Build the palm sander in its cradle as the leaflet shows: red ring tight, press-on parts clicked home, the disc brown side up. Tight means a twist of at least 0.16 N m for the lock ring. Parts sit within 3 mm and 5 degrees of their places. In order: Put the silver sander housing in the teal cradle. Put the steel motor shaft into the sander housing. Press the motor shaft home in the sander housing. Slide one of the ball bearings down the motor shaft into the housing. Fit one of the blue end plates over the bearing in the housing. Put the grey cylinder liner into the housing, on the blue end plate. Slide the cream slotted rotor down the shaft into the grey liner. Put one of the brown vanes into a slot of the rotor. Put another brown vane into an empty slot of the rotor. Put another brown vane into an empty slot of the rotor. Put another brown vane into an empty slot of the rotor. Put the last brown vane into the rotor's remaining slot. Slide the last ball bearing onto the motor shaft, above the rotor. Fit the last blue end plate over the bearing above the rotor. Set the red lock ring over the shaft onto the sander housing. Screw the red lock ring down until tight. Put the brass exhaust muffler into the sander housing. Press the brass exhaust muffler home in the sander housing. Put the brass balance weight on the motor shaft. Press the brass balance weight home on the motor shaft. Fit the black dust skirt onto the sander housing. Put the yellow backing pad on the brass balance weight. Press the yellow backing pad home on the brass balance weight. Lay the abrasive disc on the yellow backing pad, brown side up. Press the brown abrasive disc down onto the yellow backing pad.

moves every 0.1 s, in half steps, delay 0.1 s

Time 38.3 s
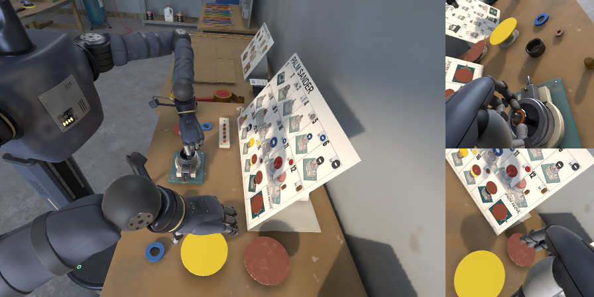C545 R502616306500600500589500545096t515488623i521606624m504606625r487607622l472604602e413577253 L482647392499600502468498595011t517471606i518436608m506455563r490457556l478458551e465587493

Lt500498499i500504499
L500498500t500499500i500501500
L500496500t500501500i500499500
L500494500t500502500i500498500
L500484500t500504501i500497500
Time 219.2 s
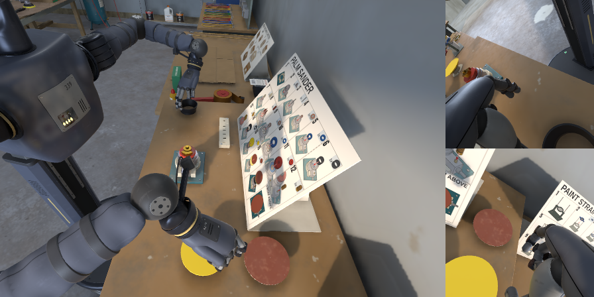C545 R510626299500600500598500480038t515511614i515584615m506543574r490540566l479539559e421597258 L471642474500600500523500597096t515512623i524395624m506394626r490460566l478461559e407588521

L499532553500474500500
L501532520500490500500
L501522504502498500500
hold
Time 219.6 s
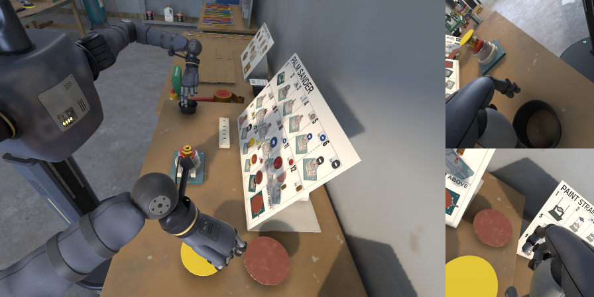C545 R510626299500600500598500480038t515511614i515584615m506543574r490540566l479539559e421597258 L471648482500600499511501599096t515512623i524395624m506394626r490460566l478461559e402589521

hold
hold
hold
hold
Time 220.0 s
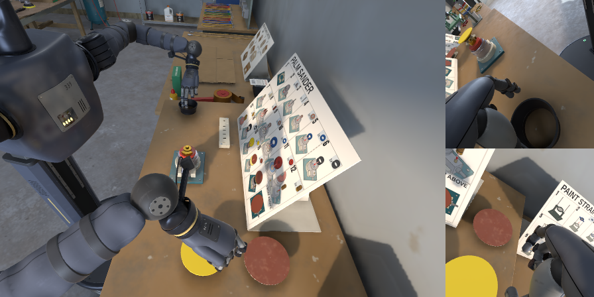C545 R510626299500600500598500480038t515511614i515584615m506543574r490540566l479539559e421597258 L471648482500600500511500599096t515512623i524395624m506394626r490460566l478461559e402589521

hold
hold
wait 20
L500510500
L500522500
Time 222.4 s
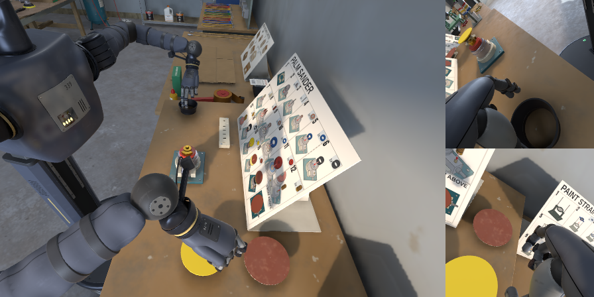C545 R510626299500600500598500480038t515511614i515584615m506543574r490540566l479539559e421597258 L471649482500600500511500599096t515512623i524395624m506394626r490460566l478461559e402589521

L500530500
L500534500
L500530500
L500520500
